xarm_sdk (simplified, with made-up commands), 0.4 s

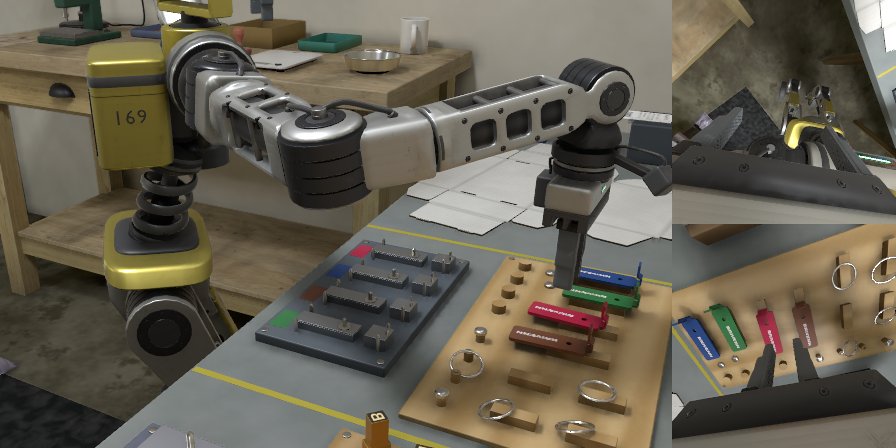R 399 -514 84, -1 1 -100, -71 -70 0, 26. L 180 214 303, 0 0 -100, 0 -100 0, 110. Base. Camera -52 -1162 457, 24 89 -39, 96 -26 0
right.set_servo_cartesian([399.0, -514.4, 84.2, -180.0, 0.6, -45.6])
right.set_gripper_position(199)
left.set_servo_cartesian([179.9, 214.1, 302.6, 180.0, -0.1, 0.0])
left.set_gripper_position(850)
base.move(0.0, 0.0, 0.0)

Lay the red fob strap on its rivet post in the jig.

right.set_servo_cartesian([446.8, -527.3, 63.6, -179.8, -0.1, -46.2])
left.set_servo_cartesian([179.9, 214.2, 302.6, 180.0, 0.0, 0.0])
